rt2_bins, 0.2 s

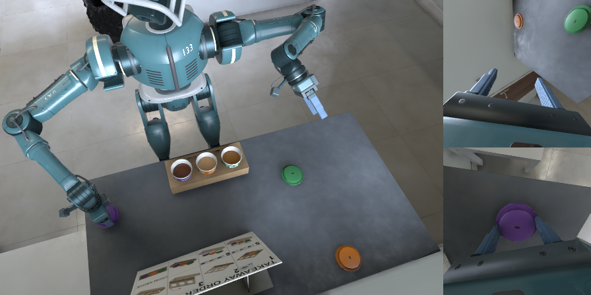R 451 -364 51, -1 -1 -100, -94 -34 1, 73. L 434 399 335, 74 36 -57, -66 23 -72, 81. Base. Camera 873 -52 1080, -47 14 -87, 29 96 0

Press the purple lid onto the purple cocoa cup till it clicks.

0 127 133 132 128 128 128 88 128 128 128 128 128 128 67 128 128 128
